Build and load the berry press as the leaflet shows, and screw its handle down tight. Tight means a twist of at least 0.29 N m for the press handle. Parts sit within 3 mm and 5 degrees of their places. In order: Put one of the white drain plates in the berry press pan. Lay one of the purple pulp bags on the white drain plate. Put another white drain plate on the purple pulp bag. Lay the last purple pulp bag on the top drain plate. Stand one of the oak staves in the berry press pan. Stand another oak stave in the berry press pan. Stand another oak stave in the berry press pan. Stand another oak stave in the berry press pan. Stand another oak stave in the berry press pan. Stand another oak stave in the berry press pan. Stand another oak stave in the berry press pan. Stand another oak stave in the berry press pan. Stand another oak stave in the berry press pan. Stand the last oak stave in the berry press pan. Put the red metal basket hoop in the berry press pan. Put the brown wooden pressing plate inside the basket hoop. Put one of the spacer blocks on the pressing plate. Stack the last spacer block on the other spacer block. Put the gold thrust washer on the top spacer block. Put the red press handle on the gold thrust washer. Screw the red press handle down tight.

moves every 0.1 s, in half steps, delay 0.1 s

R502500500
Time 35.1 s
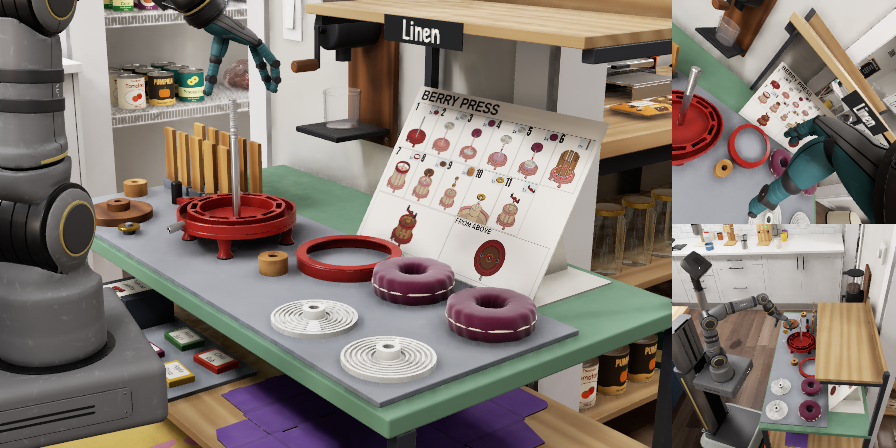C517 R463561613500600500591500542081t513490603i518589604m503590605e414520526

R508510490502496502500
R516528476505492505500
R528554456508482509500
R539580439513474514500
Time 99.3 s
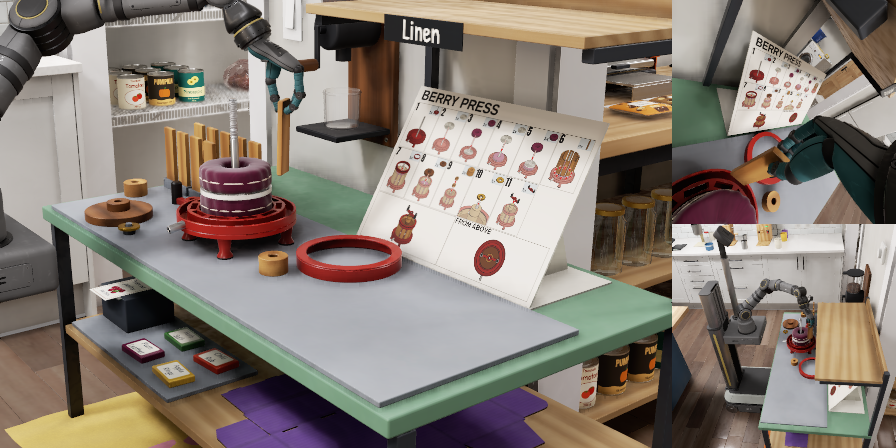C517 R477578656497600502591504458007t513529605i518548606m503549605e376543666

R484516450500532500500
R489510467498520500500
R495506483498510500500
hold
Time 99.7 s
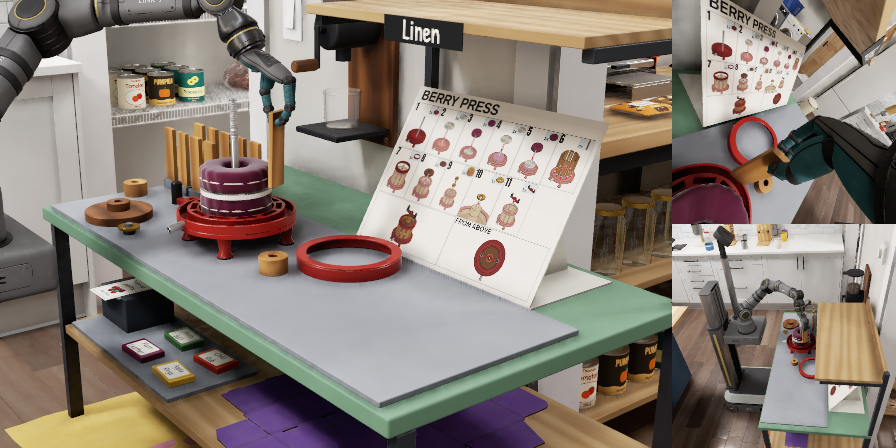C517 R474580648497600502582503443007t513529605i518548606m503549605e375544667

hold
hold
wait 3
R491516506500504500500
R482532512500508500500
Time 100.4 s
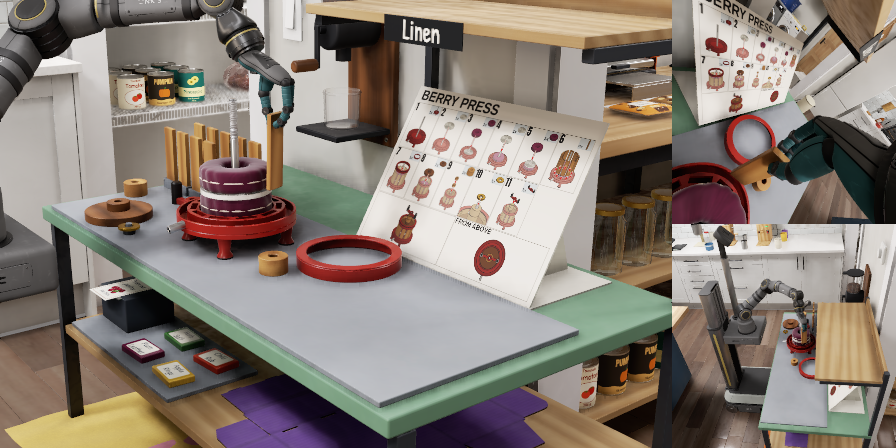C517 R474581648498600502581503442007t513529605i518548606m503549605e375544668

R482546512500508500500
R489544508
R496540503e497516515
R500532500
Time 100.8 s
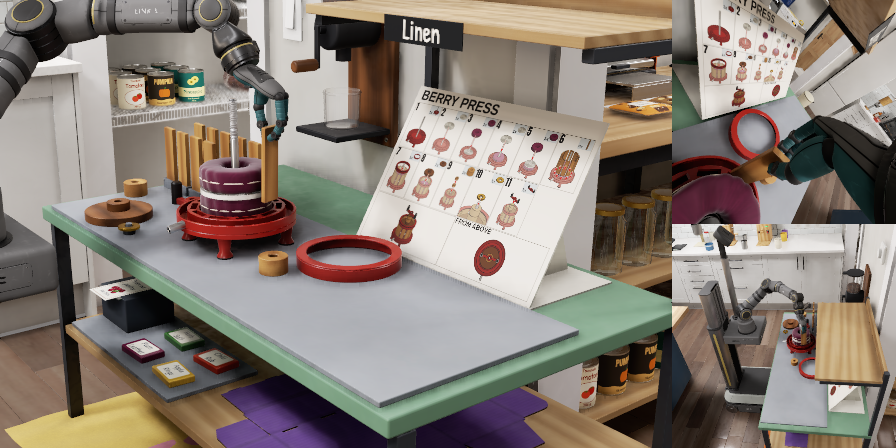C517 R471588650498600502579503439007t513529605i518548606m503549605e372546671

R500522498
R502516498
R502512500
R502512500
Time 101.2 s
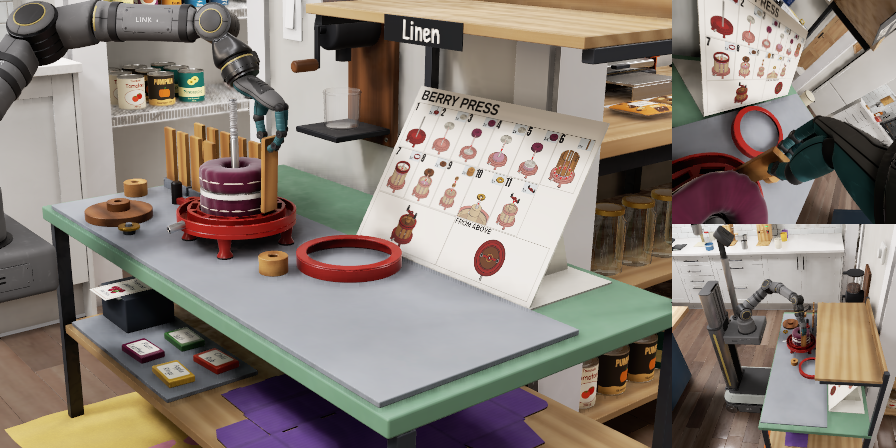C517 R471591650498600502579503439007t513529605i518548606m503549605e372548672

R500514500
R496516499
R496518501
R496516501
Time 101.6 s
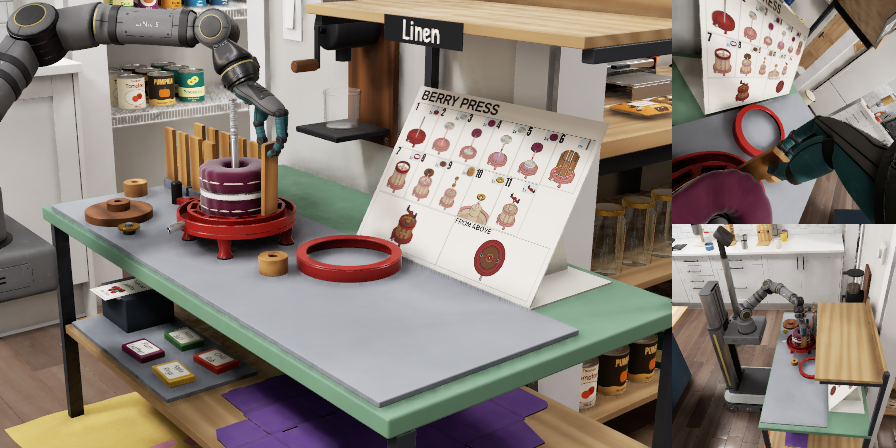C517 R471594650498600502579503439007t513529605i518548606m503549605e372548672

hold
hold
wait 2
R500504500t500502500i500498500
R500506500t500501500i500499500m500499500
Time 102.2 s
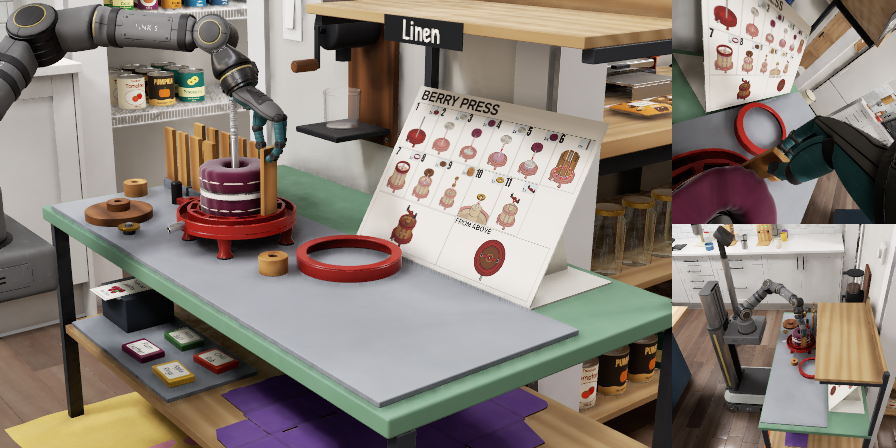C517 R471595650498600502579503439007t513529605i518548606m503549605e371549673

R500508500t500499500i500501500m500501500
Rt500499500i500502500m500502500
R502486498t500498500i500503500m500503500
R500464500t500497500i500503500m500504500
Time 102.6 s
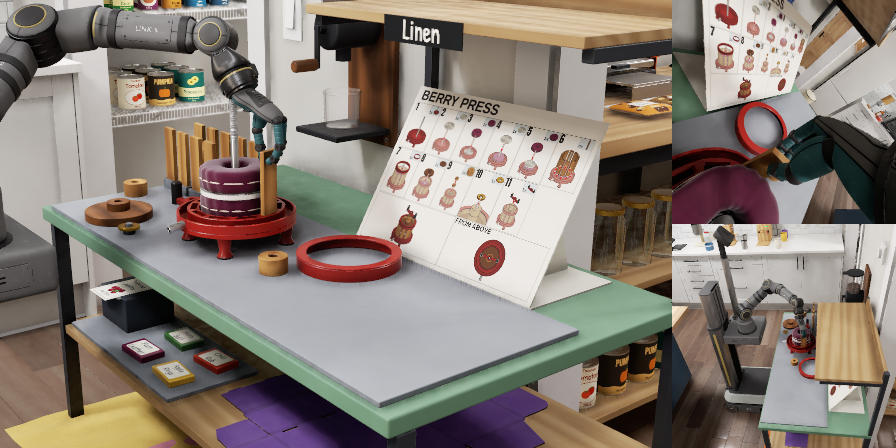C517 R471596650498600502579503439010t513527605i518550606m503551605e371549673

R500442510500490500500t500492499i500509499m500508500
R499430525500480500500m500506500
R498414539500466500500t500495500
R496402550500456502500t500498500
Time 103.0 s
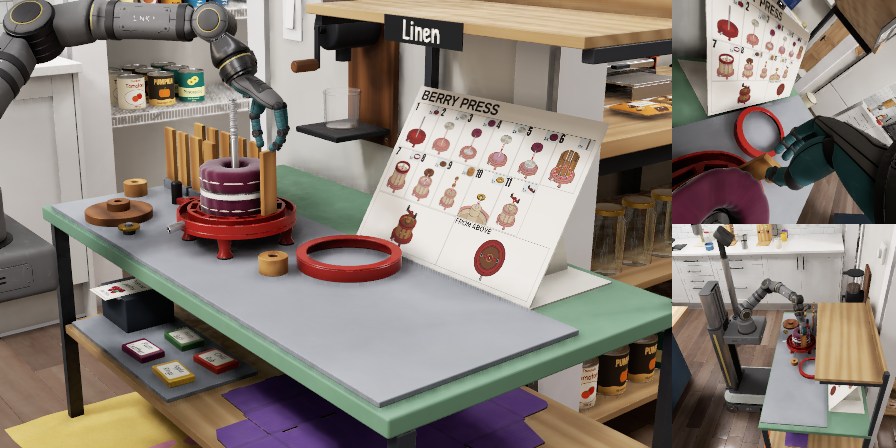C517 R470587653498600502583503444024t513521604i518558605m503558605e370545670

R494400562500450502500e487460468
R494408573500450500500e492468471
R493430587500450500500e494478481
R492452602502450500500e497486486
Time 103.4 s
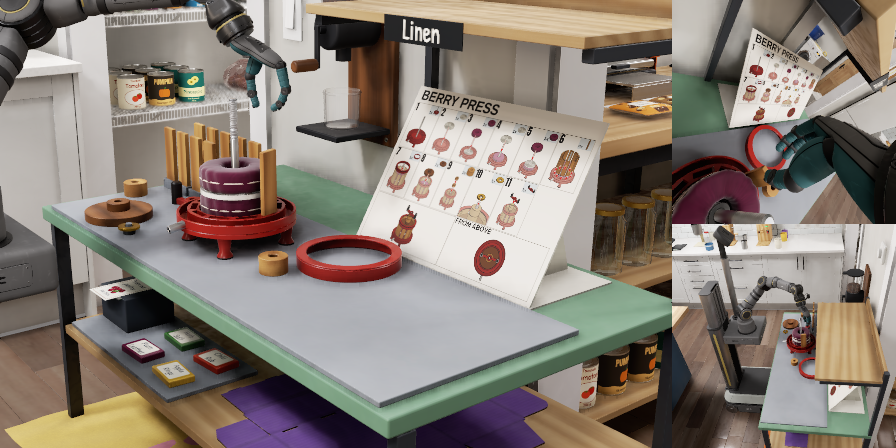C517 R469572663497600501595503469026t513520604i518559605m503558605e368539665

R489478616502448500500e499496496
R487502629502448500500e501504504
R486524633500448500500e502510510
R485542631500450500500e503512514
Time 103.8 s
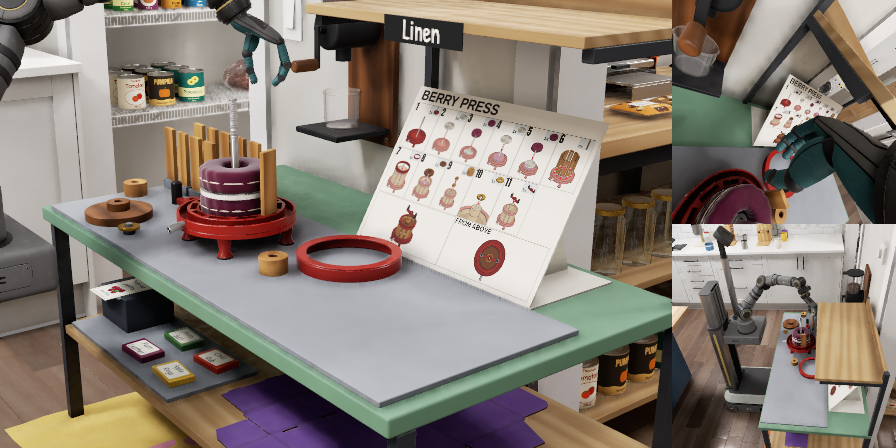C517 R467568682497600500600503498026t513520604i518559605m503558605e368539665

R485560619500450500500e501512516
R482574605502450502500e499512515
R479588590502448502500
R479600578502448500500
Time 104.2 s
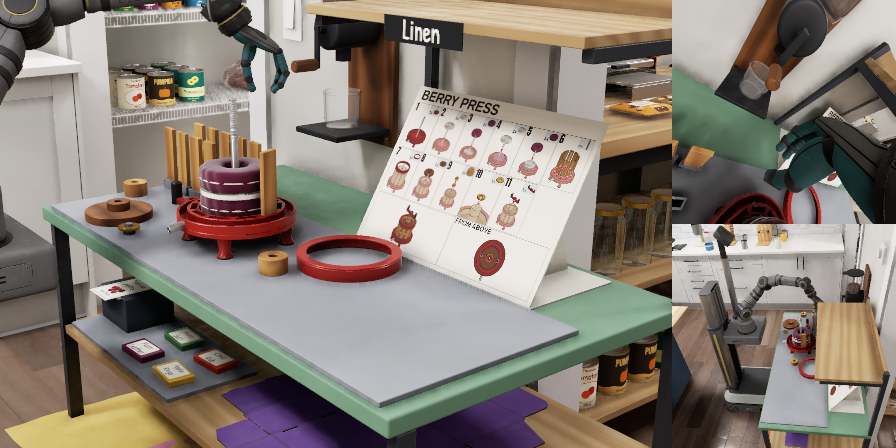C517 R465578702497600498596504527026t513520604i518559605m503558605e368541668

R479606567502450500500
R479606559502454500500
R482594544500464500500
R488580531500474500500
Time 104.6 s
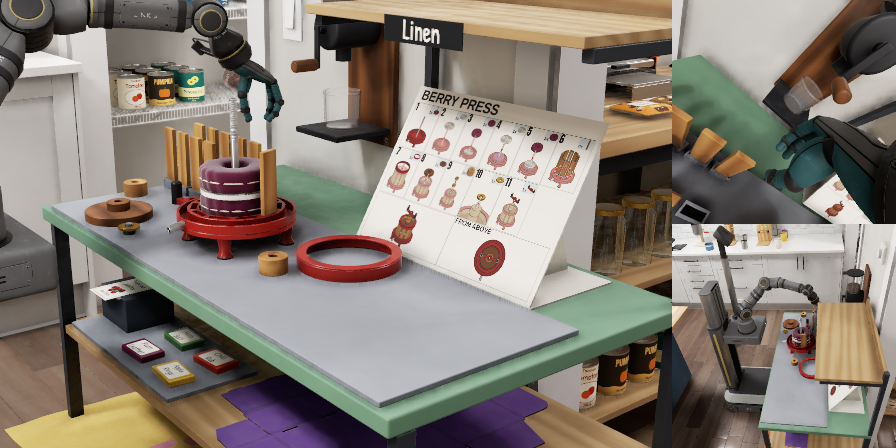C517 R461595713497600498585504552026t513520604i518559605m503558605e370543669

R493564516500486500500
R499552506t500503500i500498500m500497500
R500534500t500506500i500496500m500495500
R502520498i500496500m500495500
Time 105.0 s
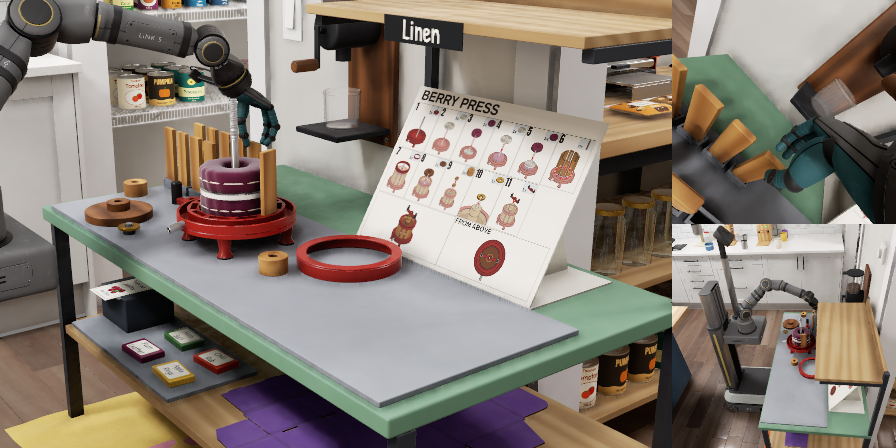C517 R460606717497600498580504560024t513521604i518558605m503557605e371544670

Rt500505500i500495500m500494500
Rt500504500i500495500m500494500
Rt500504500i500495500m500494500
Rt500504500i500495500m500494500
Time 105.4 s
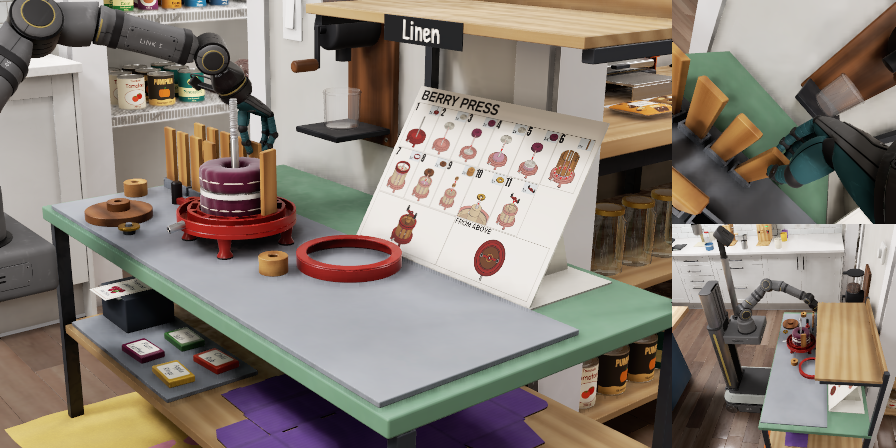C517 R460608716497600498580504560011t513527605i518552605m503550606e371544670

Rt500505500i500495500
Rt500500499i500495500m500500499
R500486500i500495500
R500464500t500506498i499498499m501496498e494498499
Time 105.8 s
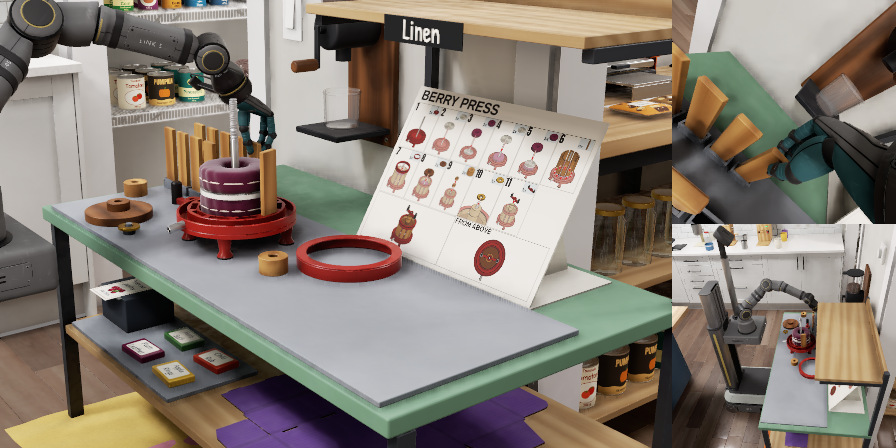C517 R460608716497600498580504560008t513527605i518548606m503548606e371544670

R494440491500496500500t500508499e490484490
R485428476500490500500e483468475
R473420454500480500500t500506499m500497500e477448456
R460414434500472500500
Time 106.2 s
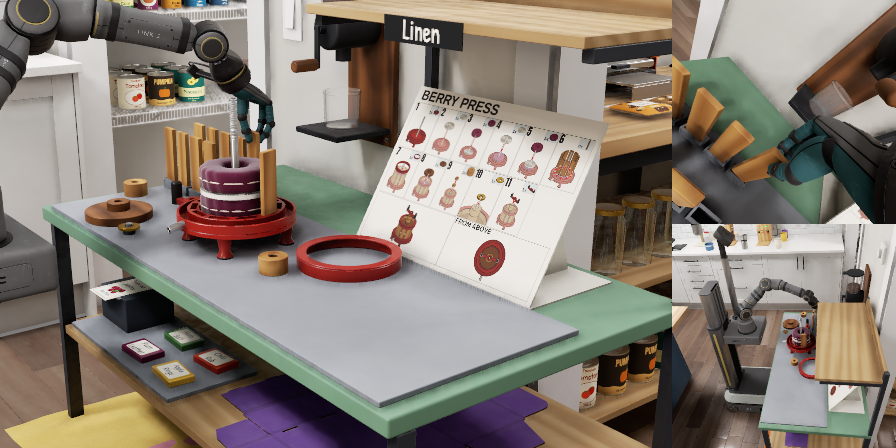C517 R458599715498600498578503562006t513529605i517548606m504547606e369540666

R451408420500466502500
R446406413500464502500
R449408406500462502500
R451414400500460500500
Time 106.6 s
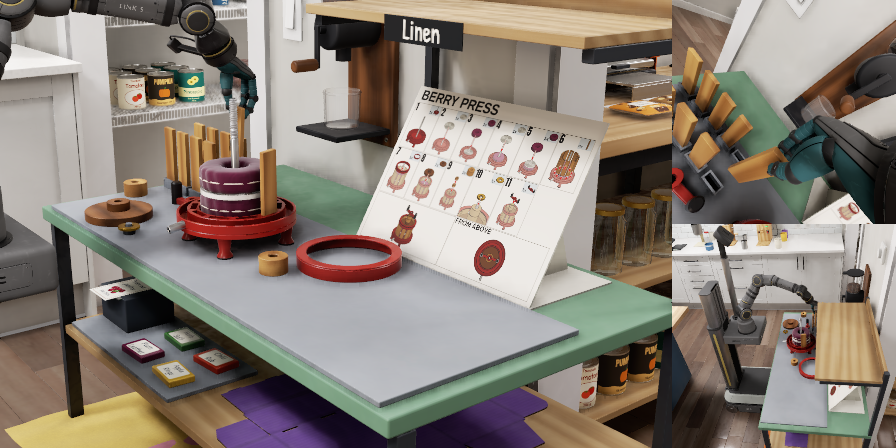C517 R451584702498600498566503575006t513529605i517548606m504547607e363528652

R460424390498458500500
R466436380498458500500
R477450372498458502500
R486464368498458502500
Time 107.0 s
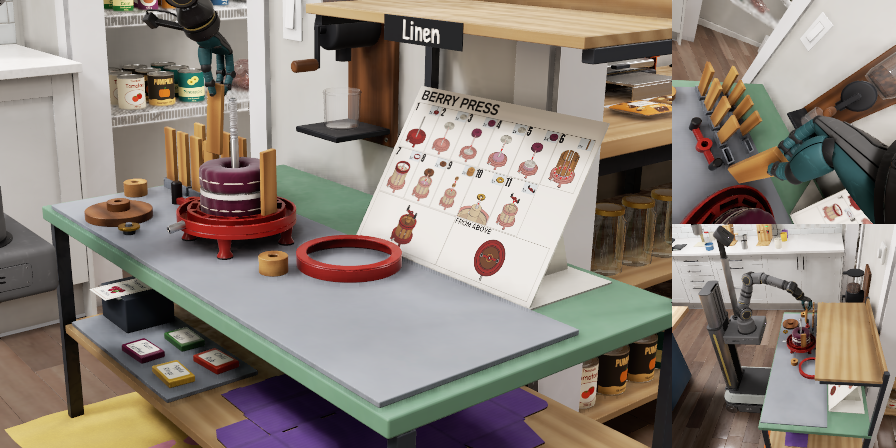C517 R444572684499600497547503588006t513529605i517548606m504547607e360522636

R495476362498460502500
R503488361500460502500
R509496360500462502500
R513502361500462500500m500496498e554516526
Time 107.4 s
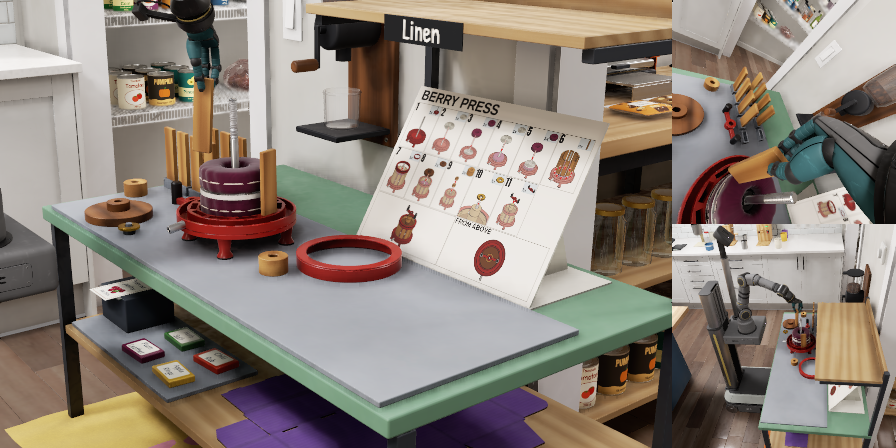C517 R443568662499600497525503597006t513529605i517548606m504547607e362522632

R520512374498460500500
R528522395498458500500
R540540427498456500500
R556560464498456502500
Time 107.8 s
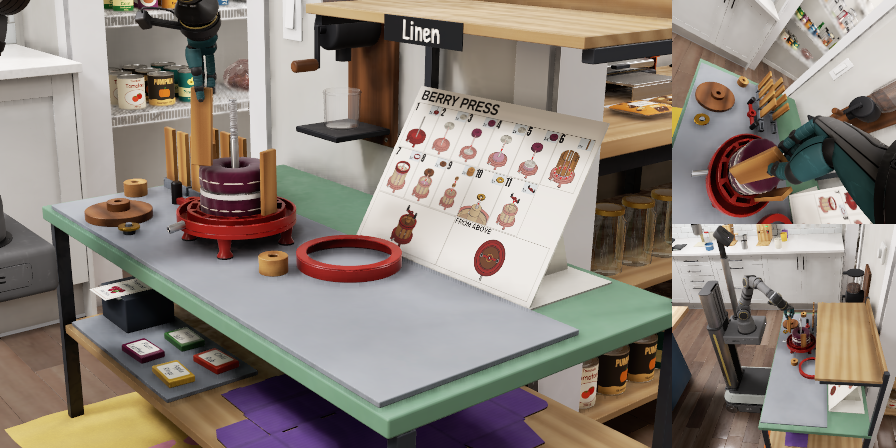C517 R446570642500600497503503600006t513529605i517548606m503547606e375527637

R565576497500456502500
R570582523500458502500
R563576530500464500500
R548560527500472498500
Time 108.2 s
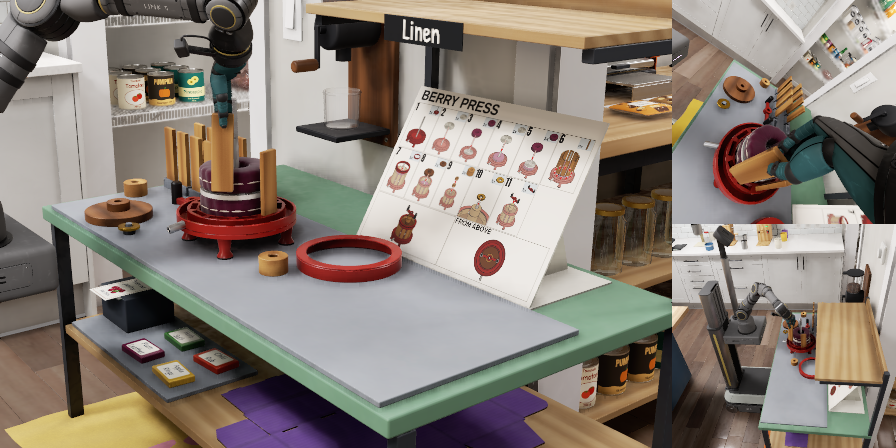C517 R456582641500600497478503597006t513529605i517548606m503547606e392538639

R530540517
R514520507502492498500
hold
hold
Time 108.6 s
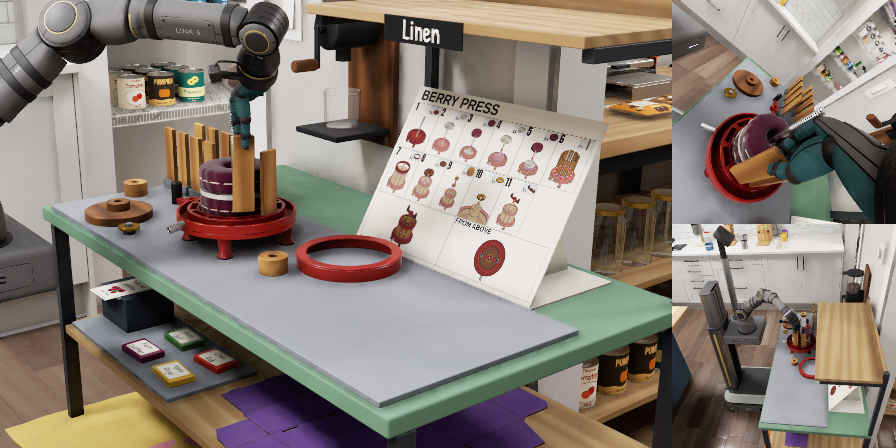C517 R461589644501600497468504595006t513529605i517548606m503546606e396543639

hold
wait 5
R498498502
hold
hold
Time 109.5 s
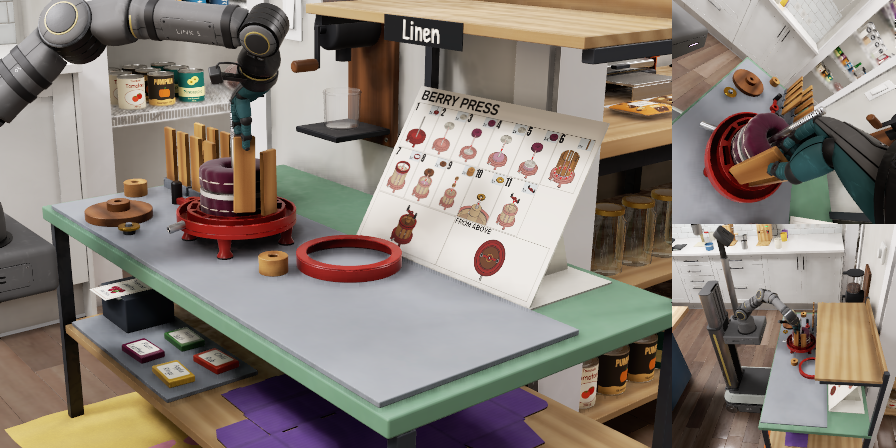C517 R461589644501600497468503595006t513529605i517548606m503547606e396543639

hold
hold
R503506505500486500500
R504512509500474500500
R504516509500474502500
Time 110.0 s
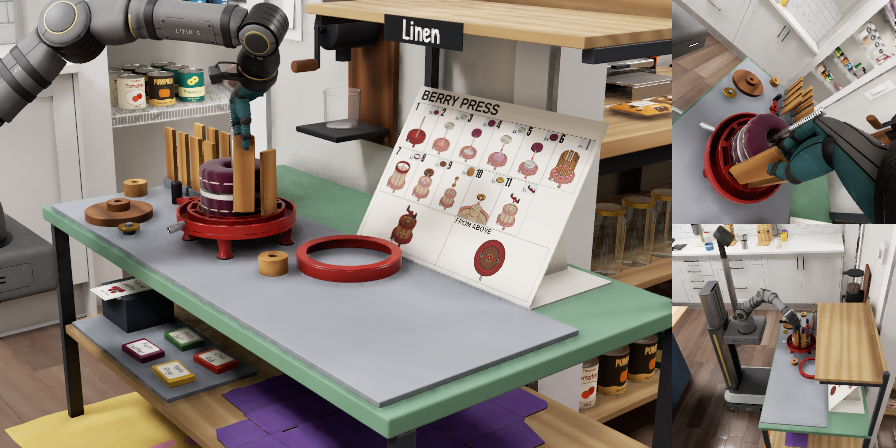C517 R461589644502600497465503594006t513529605i517548606m503547606e397544639

R501516506
R500514502
R500512500
R500514498
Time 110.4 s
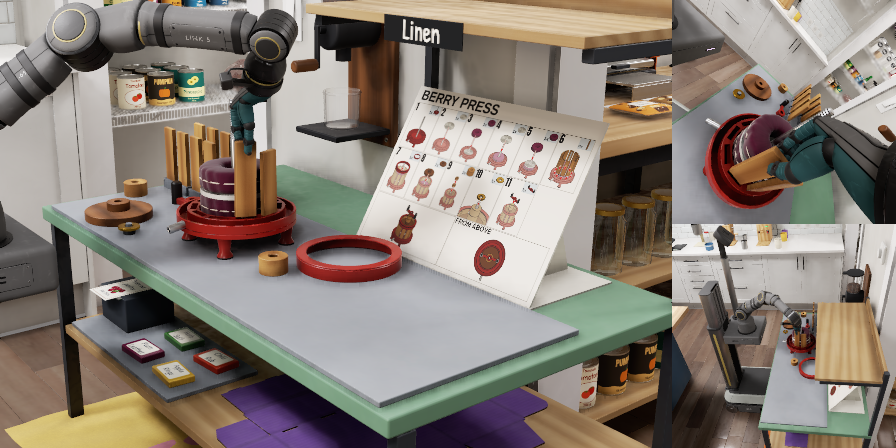C517 R462592645501600497456503590006t513529605i517548606m503546606e399546639

R497516496
R497516496
R497516496
R497510496
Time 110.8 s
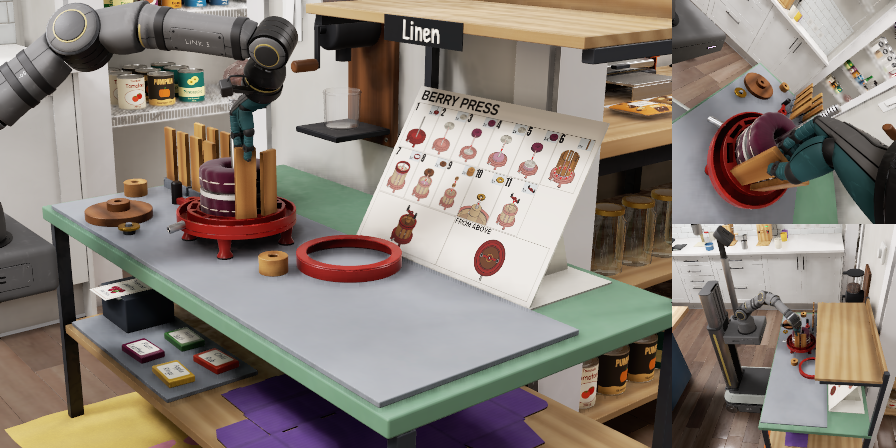C517 R461594645501600497457503590006t513529605i517548606m503546606e399546639

hold
hold
hold
hold
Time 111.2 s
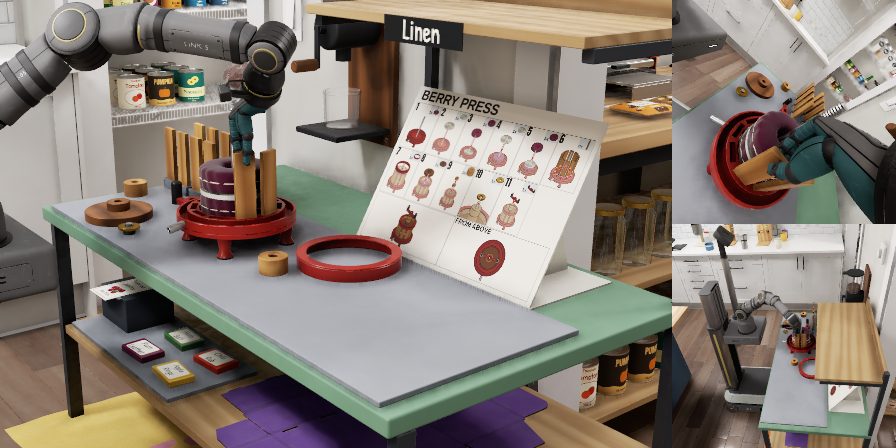C517 R461595645501600497456503590006t513528605i517548606m503546606e398545639

R500502500t499502499i500499499m500498499
R500506500t500501500i500499500m500499500
R500508500t500499500i500501500m500501500
R500504500t500499500i500502500m500502500
R500486500t500498500i500503500m500503500
R498466500500502498500t500497500i500504500m500503500
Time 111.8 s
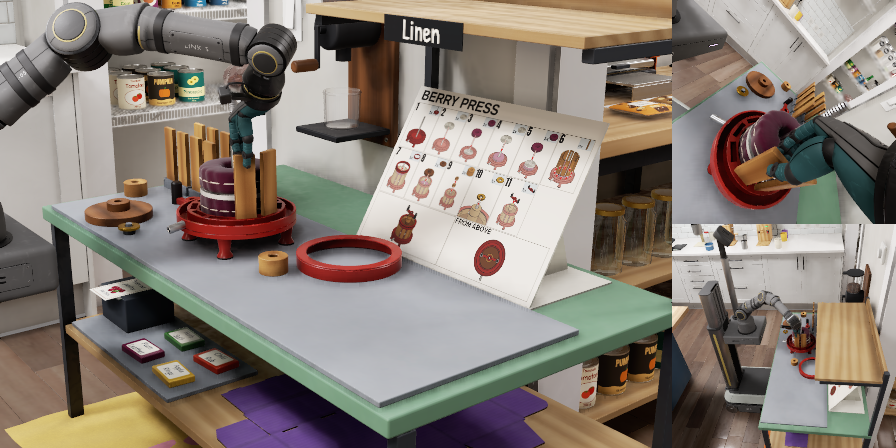C517 R461596645501600497457503590010t513527605i517550605m503548606e398546639

R489456498500508498500t500493499i500508500m500510499
R475454497500518500500i500507500m500510499
R455450497500530500500m500507499
R439442502500540500500
